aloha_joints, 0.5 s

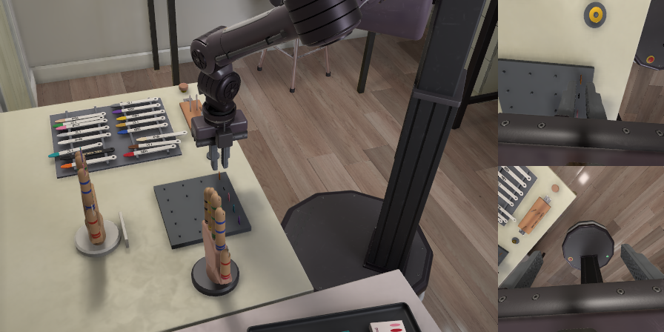R joints 156 -5 -135 97 -28 59 -161, 442 36 1144, 0 0 -100, 0 -100 0, 110. L joints 5 102 -39 121 -55 -6 -115, 296 422 839, 0 0 -100, -76 -65 0, 13. Torso joints 738. Base. Camera -82 1253 1626, 26 -71 -66, -93 -37 3
[0.088, 1.773, -0.677, 2.108, -0.958, -0.111, -2.004, 0.12, 2.715, -0.082, -2.360, 1.693, -0.484, 1.031, -2.811, 1.00, 0.738, 0.000, 0.000, 0.000]

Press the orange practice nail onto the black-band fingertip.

[0.058, 1.706, -0.682, 2.061, -0.947, -0.159, -2.040, 0.12, 2.715, -0.082, -2.360, 1.693, -0.484, 1.031, -2.812, 1.00, 0.738, 0.000, 0.000, 0.000]
